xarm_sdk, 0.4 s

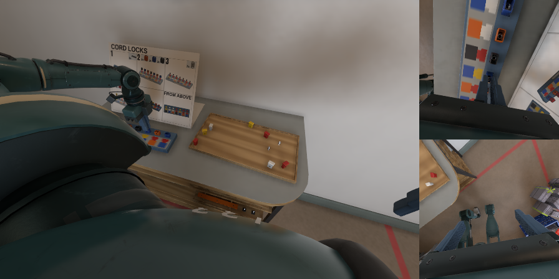R 343 -176 1032, 0 0 -100, 0 -100 0, 110. L 301 559 820, 0 -1 -100, 91 40 0, 8. Base. Head 40 48. Camera 90 50 1281, 52 43 -74, 64 -77 0
right.set_servo_cartesian([343.2, -176.5, 1031.8, -180.0, 0.0, 0.0])
right.set_gripper_position(850)
left.set_servo_cartesian([301.0, 558.7, 819.9, -179.9, 0.3, 113.9])
left.set_gripper_position(58)
base.move(0.0, 0.0, 0.0)
head.move(39.6, 48.0)

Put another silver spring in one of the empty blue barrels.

left.set_servo_cartesian([301.0, 558.7, 818.6, -179.9, 0.3, 113.9])
left.set_gripper_position(143)
